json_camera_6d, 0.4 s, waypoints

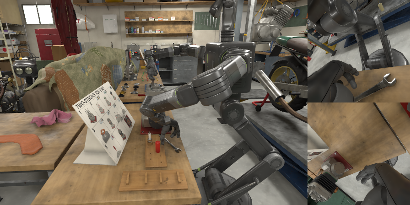R -8 -217 1343, 24 31 -92, 0 95 32, 66, tips 15 6 124, 24 87 125, 6 88 126, -10 40 66, -21 39 59. L 79 176 901, 1 92 39, -83 23 -52, 66, tips 18 -1 125, 18 -98 126, 4 -67 119, -10 -40 66, -22 -39 60. Base. Camera 499, -2 -94 -33
{"right": {"position": [-0.008, -0.217, 1.343], "rotation": [-0.972, 0.074, -0.224, -0.002, 0.947, 0.322], "gripper": 0.066, "thumb": [0.015, 0.006, 0.124], "index": [0.024, 0.087, 0.125], "middle": [0.006, 0.088, 0.126], "ring": [-0.010, 0.040, 0.066], "little": [-0.021, 0.039, 0.059]}, "left": {"position": [0.079, 0.176, 0.901], "rotation": [0.565, 0.320, -0.761, -0.825, 0.231, -0.516], "gripper": 0.066, "thumb": [0.018, -0.001, 0.125], "index": [0.018, -0.098, 0.126], "middle": [0.004, -0.067, 0.119], "ring": [-0.010, -0.040, 0.066], "little": [-0.022, -0.039, 0.060]}, "base": [0.000, 0.000, 0.000]}

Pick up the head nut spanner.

{"right": {"position": [-0.009, -0.217, 1.343], "rotation": [-0.972, 0.075, -0.224, -0.001, 0.947, 0.322], "gripper": 0.066, "thumb": [0.014, 0.006, 0.125], "index": [0.024, 0.087, 0.125], "middle": [0.006, 0.088, 0.125], "ring": [-0.010, 0.040, 0.065], "little": [-0.021, 0.039, 0.059]}, "left": {"position": [0.079, 0.176, 0.900], "rotation": [0.565, 0.320, -0.760, -0.825, 0.230, -0.516], "gripper": 0.096, "thumb": [0.015, 0.012, 0.123], "index": [0.024, -0.106, 0.124], "middle": [0.006, -0.106, 0.125], "ring": [-0.010, -0.040, 0.066], "little": [-0.021, -0.039, 0.059]}, "base": [0.000, 0.000, 0.000]}
